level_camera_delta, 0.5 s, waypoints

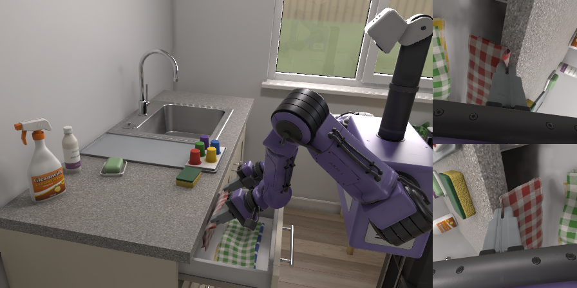R 67 640 1048, -76 62 18, 61 78 -14, 2. L 24 639 864, -76 62 18, -61 -78 13, 2. Base. Camera 1555, 2 41 91, 100 -4 0

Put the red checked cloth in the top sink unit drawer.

R500533499501500504498 L501535498500500505498 B500500500
